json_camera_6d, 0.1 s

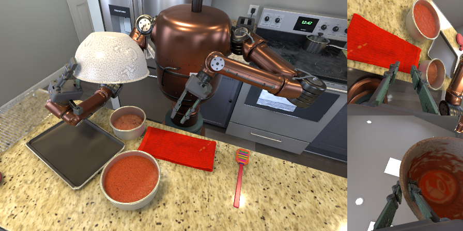R -292 -155 582, 61 -44 -66, 66 -18 73, 18. L 25 2 827, -50 80 34, -86 -49 -14, 37. Camera 712, 4 -72 -70
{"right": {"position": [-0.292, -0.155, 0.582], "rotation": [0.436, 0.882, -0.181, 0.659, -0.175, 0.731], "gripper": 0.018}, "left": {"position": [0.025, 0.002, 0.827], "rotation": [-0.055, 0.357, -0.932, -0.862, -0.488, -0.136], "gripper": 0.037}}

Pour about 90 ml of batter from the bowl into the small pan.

{"right": {"position": [-0.281, -0.145, 0.585], "rotation": [0.500, 0.866, -0.024, 0.576, -0.312, 0.755], "gripper": 0.000}, "left": {"position": [0.025, 0.002, 0.827], "rotation": [-0.055, 0.357, -0.932, -0.862, -0.488, -0.136], "gripper": 0.037}}
